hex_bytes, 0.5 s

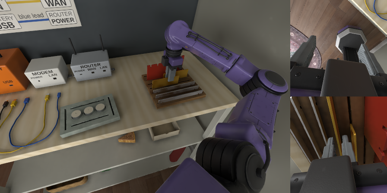R 119 419 537, 0 100 0, -30 0 95, 18. L -529 222 63, 0 100 0, 74 0 67, 94. Base. Head -42 46. Camera 486, 0 72 70, 100 0 0

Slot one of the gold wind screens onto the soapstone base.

80180485C800800800CF7800800800800800800000800800800800800
